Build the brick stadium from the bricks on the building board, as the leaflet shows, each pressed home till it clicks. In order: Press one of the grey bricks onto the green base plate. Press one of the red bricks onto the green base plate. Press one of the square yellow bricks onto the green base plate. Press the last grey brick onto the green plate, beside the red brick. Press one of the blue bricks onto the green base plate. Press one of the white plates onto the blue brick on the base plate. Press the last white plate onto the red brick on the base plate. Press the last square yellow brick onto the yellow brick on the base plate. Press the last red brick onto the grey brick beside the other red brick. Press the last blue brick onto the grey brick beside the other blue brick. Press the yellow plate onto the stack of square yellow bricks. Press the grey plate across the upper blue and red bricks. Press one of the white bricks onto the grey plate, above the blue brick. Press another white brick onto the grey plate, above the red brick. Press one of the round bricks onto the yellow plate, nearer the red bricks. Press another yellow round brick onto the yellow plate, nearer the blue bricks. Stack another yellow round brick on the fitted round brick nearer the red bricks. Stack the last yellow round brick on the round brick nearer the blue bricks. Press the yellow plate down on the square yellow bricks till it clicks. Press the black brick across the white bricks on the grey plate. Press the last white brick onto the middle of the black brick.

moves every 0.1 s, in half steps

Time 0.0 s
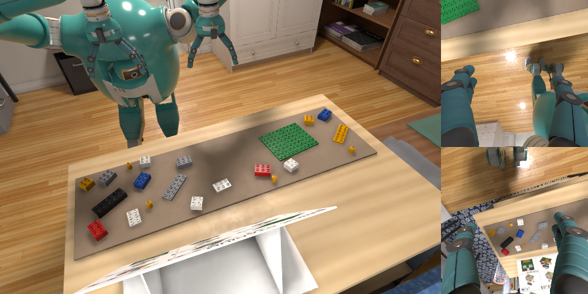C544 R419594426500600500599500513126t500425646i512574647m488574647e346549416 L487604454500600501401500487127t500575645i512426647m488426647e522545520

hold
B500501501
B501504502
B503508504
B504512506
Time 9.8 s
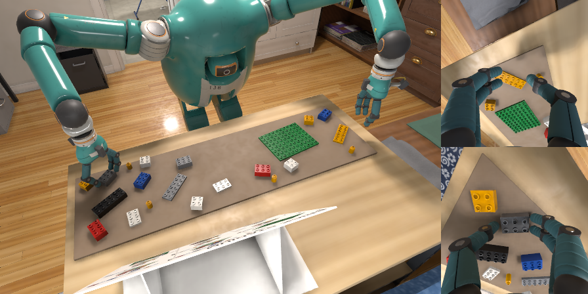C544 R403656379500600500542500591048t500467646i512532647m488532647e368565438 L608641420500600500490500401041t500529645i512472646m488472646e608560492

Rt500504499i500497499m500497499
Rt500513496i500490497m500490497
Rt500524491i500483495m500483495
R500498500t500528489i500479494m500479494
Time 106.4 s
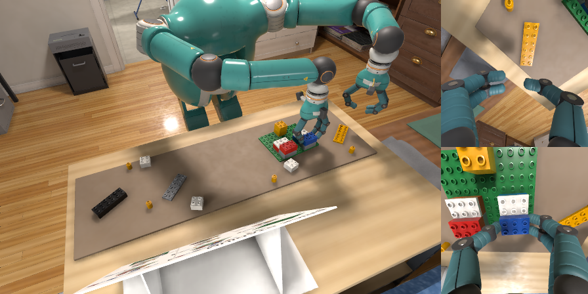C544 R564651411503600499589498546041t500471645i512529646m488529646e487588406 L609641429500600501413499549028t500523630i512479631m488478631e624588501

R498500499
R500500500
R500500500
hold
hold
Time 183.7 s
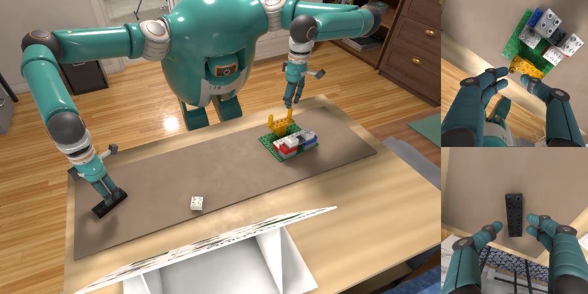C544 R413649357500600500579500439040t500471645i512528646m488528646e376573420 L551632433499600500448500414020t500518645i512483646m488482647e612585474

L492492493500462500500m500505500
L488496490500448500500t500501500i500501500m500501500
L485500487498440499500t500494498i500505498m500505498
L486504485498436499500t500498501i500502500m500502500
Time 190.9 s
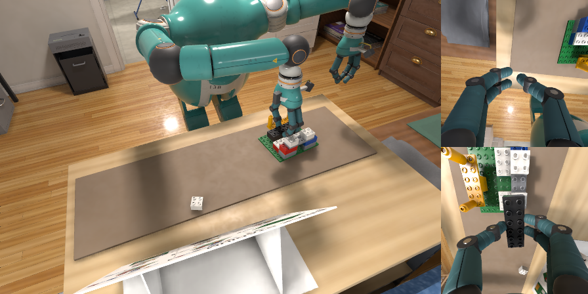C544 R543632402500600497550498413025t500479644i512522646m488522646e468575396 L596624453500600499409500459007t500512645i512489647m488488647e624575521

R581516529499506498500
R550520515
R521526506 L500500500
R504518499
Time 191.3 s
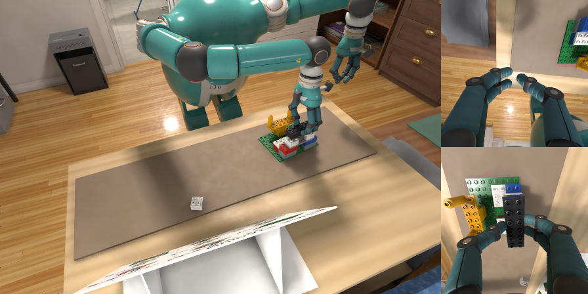C544 R555637407501600497548497412025t500479644i512522646m488522646e479578402 L596625453500600499409500459007t500512645i512489647m488488647e624575521

hold
R500500500
hold
R500500500500502500500
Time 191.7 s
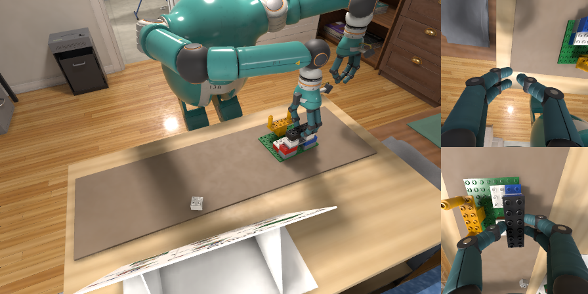C544 R555638406501600497548497412025t500479644i512522646m488522646e479579401 L596625453500600499409500459007t500512645i512489647m488488647e624575521

hold
hold
R498500499
R498502499t500524490i500478492
R499504498499502502500
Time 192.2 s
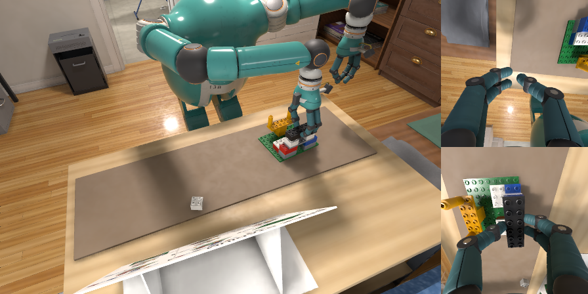C544 R555638406501600497547497412025t500479644i512522646m488522646e479579401 L596625453500600499409500459007t500512645i512489647m488488647e624575521

R500506500
R500506500500500500500
R500506500
R500512500
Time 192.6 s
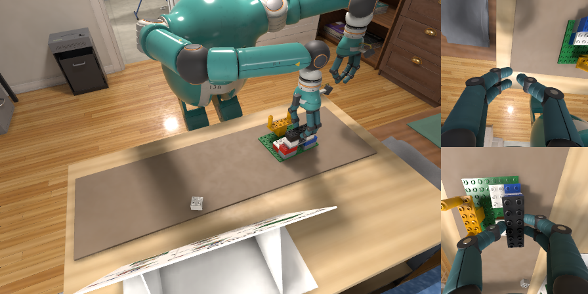C544 R555638406501600497547497412025t500479644i512521646m488521646e479579401 L596625453500600499409500459007t500512645i512489647m488488647e624575521

R500518500
R500522500
R500526500
R500526500t500525489i500480493
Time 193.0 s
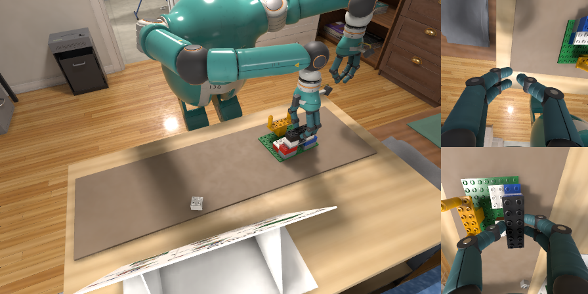C544 R555639406501600496546496412025t500479644i512521646m488521646e479580401 L596625453500600499409500459007t500512645i512489647m488488647e624575521

R498524499
hold
hold
R500512500
R500502500
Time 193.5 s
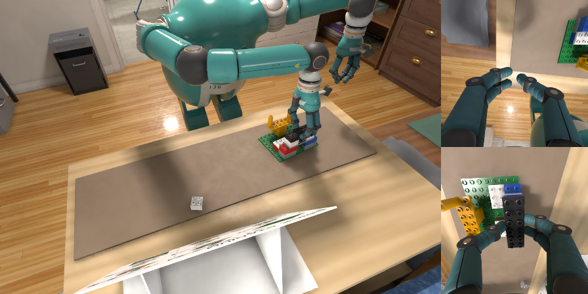C544 R555639406501600497547496412025t500479644i512521646m488521646e479580401 L596625453500600499409500459007t500512645i512489647m488488647e624575521

R500500500
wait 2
R500500500t500513495i500489497m500489497
Rt500499500i500499500m500499500
Rt500498500i500501500m500501500
R500496500t500498500i500503500m500503500
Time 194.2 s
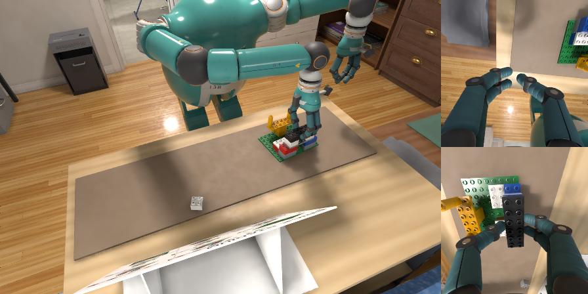C544 R555639406501600497546497412029t500477645i512523647m488523647e479580401 L596625453500600499409500459007t500512645i512489647m488488647e624575521

R500480500t500497500i500504500m500504500e499484502
R496462499t500495500i500505500m500505500e498476501
R479462487500492500500e480476492
R458472473502484501500t500496501i500503500m500503500
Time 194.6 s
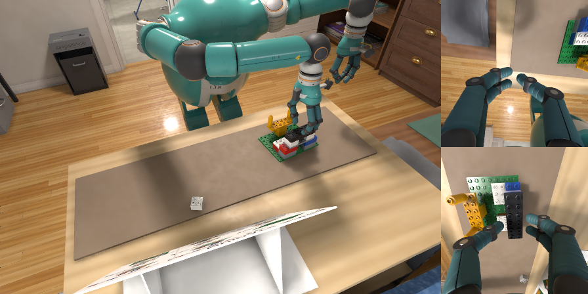C544 R553633405501600497549497413038t500472645i512527647m488527647e478576401 L596624453500600499409500459007t500512645i512489647m488488647e624575522

R435486458502476501500
R417492448502470501500
R409496441500466500500
R407498441499466502500e407496474
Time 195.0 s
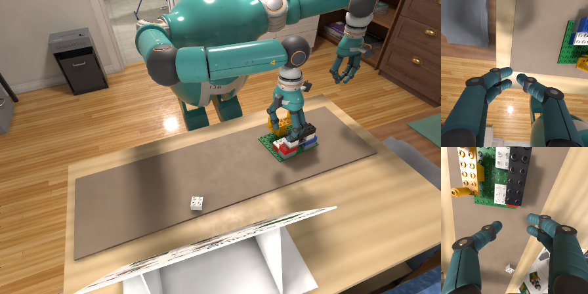C544 R537631394502600497566497425042t500470646i512529647m488529647e461576394 L596625453500600499409500459007t500512645i512489647m488488647e624575522

R407502441501466502500
R407504441501466502500
R407508441501466502500
R407508441500466500500
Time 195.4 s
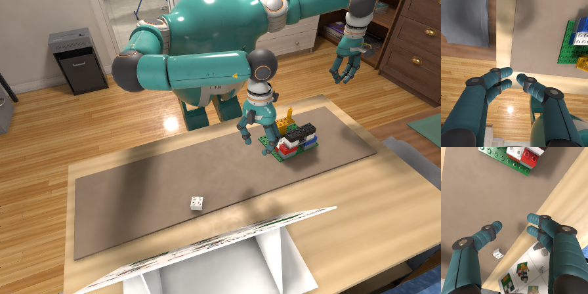C544 R517631381501600498583498444042t500470646i512529647m488529647e441577390 L596625453500600499409500459007t500512645i512489647m488488647e624575522

R407510441500466500500
R407514441501466502500e423504506
R409518441501464502500e428502510
R409522441499466502500e434506511
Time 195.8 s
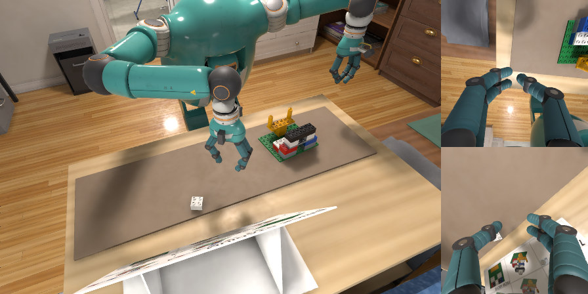C544 R497634368501600499595499468042t500470646i512529647m488529647e424578391 L596625453500600499409500459007t500512645i512489647m488488647e624576521

R411530442499468502500e442510512
R418534446500468500500
R434544457499474502500
R451544469499482502500
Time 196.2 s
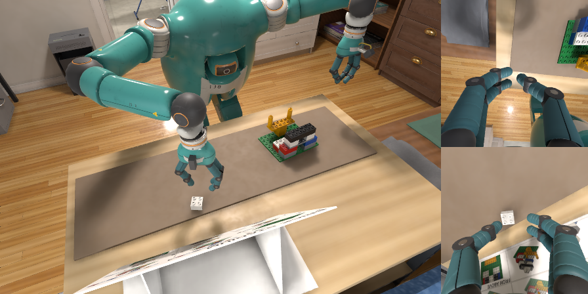C544 R479642357501600500599499489042t500470646i512529647m488529647e413581394 L596625453500600499409500459007t500512645i512489647m488488647e624575522

R474540482499490502500
R490532493500496500500
R498520499
hold
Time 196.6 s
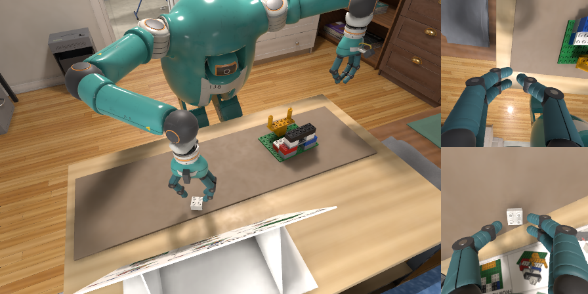C544 R476649355500600500600500494042t500470646i512529647m488529647e411584394 L596625453500600499409500459007t500512645i512489647m488488647e624575522

hold
hold
hold
R500516500498500499500
R502532501
